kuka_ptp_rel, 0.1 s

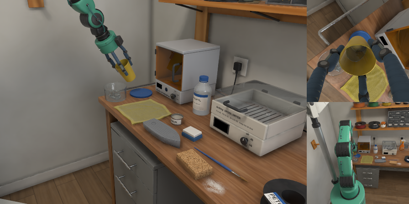R joints -53 17 45 85 -1 1 91, 522 652 145, 32 42 -85, 51 68 53, 69. Torso joints 152. Camera 936 -546 526, -20 89 -41, 98 22 1

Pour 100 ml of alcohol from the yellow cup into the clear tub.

PTP_REL {A1 -0.02, A2 0.71, A3 -1.66, A4 -1.05, A5 -0.35, A6 5.56, A7 0.36}
GRIP(65.0)
